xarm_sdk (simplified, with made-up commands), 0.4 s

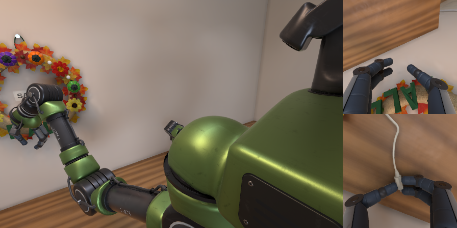R 805 -204 -2, 3 -3 -100, -54 84 -4, 6, tips 0 -12 127, 12 11 129, -12 10 129. L 735 509 332, 36 11 -93, 41 87 26, 30, tips 0 24 146, 12 -23 147, -12 -23 147. Base. Camera -67 386 630, 80 -51 -31, -54 -84 -3
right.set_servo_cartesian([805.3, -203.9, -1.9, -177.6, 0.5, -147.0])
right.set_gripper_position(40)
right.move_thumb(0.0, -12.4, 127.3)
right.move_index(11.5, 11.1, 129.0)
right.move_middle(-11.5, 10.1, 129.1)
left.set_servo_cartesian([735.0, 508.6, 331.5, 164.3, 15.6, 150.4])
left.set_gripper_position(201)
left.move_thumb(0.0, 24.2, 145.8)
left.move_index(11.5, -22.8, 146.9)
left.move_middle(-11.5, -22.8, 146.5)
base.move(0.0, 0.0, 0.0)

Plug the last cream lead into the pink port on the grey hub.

right.set_servo_cartesian([805.6, -198.6, -0.5, -177.8, 0.4, -147.0])
right.set_gripper_position(0)
right.move_thumb(0.0, -4.4, 123.3)
right.move_index(11.5, 4.6, 126.3)
right.move_middle(-11.5, 5.0, 126.7)
left.set_servo_cartesian([735.2, 508.5, 331.5, 164.3, 15.6, 150.4])
left.set_gripper_position(204)
left.move_index(11.5, -22.7, 146.9)
left.move_middle(-11.5, -22.9, 146.4)
base.move(-0.1, 0.1, 0.0)
